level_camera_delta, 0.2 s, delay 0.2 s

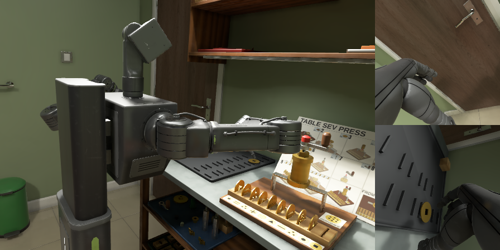R 310 384 1080, 53 84 11, -15 -3 99, 41, tips 13 3 105, 13 76 106, 6 36 63, -8 34 56, -18 33 51. L -338 252 1402, 16 94 30, -44 34 -83, 81, tips 13 10 103, 18 -89 104, 3 -90 105, -11 -90 102, -24 -88 86. Base. Camera 1304, 1 24 97, 100 -6 0

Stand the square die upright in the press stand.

R538520570503484476499t500501500i500499500m500500500r499500500l500501499 L500500500 B500500500
